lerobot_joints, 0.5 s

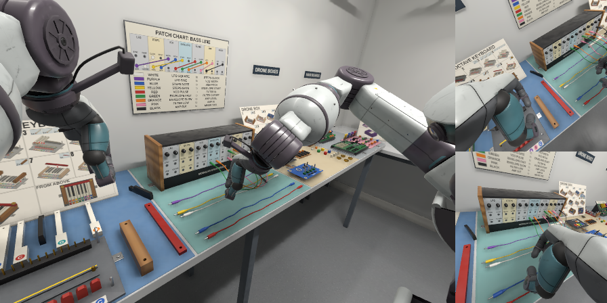R joints 152 20 -103 126 73 -95 154, 622 77 109, 23 26 -94, 74 -68 -1, 11, tips 24 36 133, 26 80 135, 9 54 93. L joints 147 77 -83 111 101 -87 31, 626 383 237, -23 -14 -96, -96 17 21, 8, tips 24 -38 133, 26 -79 135, 9 -55 93. Torso joints 280. Base. Camera 226 441 450, 70 -62 -36, -64 -76 7
{"right_j1.pos": 151.9, "right_j2.pos": 19.7, "right_j3.pos": -103.2, "right_j4.pos": 125.9, "right_j5.pos": 72.5, "right_j6.pos": -94.7, "right_j7.pos": 154.0, "right_grip.pos": 9, "right_thumb_x.pos": 23.5, "right_thumb_y.pos": 35.8, "right_thumb_z.pos": 132.8, "right_index_x.pos": 26.0, "right_index_y.pos": 80.2, "right_index_z.pos": 135.2, "right_middle_x.pos": 8.7, "right_middle_y.pos": 54.3, "right_middle_z.pos": 92.7, "left_j1.pos": 146.7, "left_j2.pos": 77.2, "left_j3.pos": -83.0, "left_j4.pos": 111.3, "left_j5.pos": 100.6, "left_j6.pos": -87.0, "left_j7.pos": 31.1, "left_grip.pos": 7, "left_thumb_x.pos": 23.9, "left_thumb_y.pos": -37.8, "left_thumb_z.pos": 132.9, "left_index_x.pos": 26.1, "left_index_y.pos": -78.7, "left_index_z.pos": 135.2, "left_middle_x.pos": 8.8, "left_middle_y.pos": -54.6, "left_middle_z.pos": 92.8, "t1.pos": 279.9, "forward.pos": 0.0, "left.pos": 0.0, "turn_left.pos": 0.0}

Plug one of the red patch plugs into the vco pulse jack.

{"right_j1.pos": 146.0, "right_j2.pos": 14.4, "right_j3.pos": -104.4, "right_j4.pos": 130.0, "right_j5.pos": 66.5, "right_j6.pos": -93.3, "right_j7.pos": 159.2, "right_grip.pos": 9, "right_thumb_x.pos": 22.9, "right_thumb_y.pos": 35.4, "right_thumb_z.pos": 133.6, "right_index_x.pos": 26.2, "right_index_y.pos": 80.2, "right_index_z.pos": 135.8, "right_middle_x.pos": 8.8, "right_middle_y.pos": 54.3, "right_middle_z.pos": 92.8, "left_j1.pos": 146.8, "left_j2.pos": 77.1, "left_j3.pos": -83.0, "left_j4.pos": 111.3, "left_j5.pos": 100.6, "left_j6.pos": -87.1, "left_j7.pos": 31.2, "left_grip.pos": 7, "left_thumb_x.pos": 23.9, "left_thumb_y.pos": -37.9, "left_thumb_z.pos": 132.9, "left_index_x.pos": 25.6, "left_index_y.pos": -79.5, "left_index_z.pos": 135.4, "left_middle_x.pos": 8.8, "left_middle_y.pos": -54.6, "left_middle_z.pos": 92.9, "t1.pos": 279.3, "forward.pos": 0.3, "left.pos": 0.0, "turn_left.pos": 0.0}
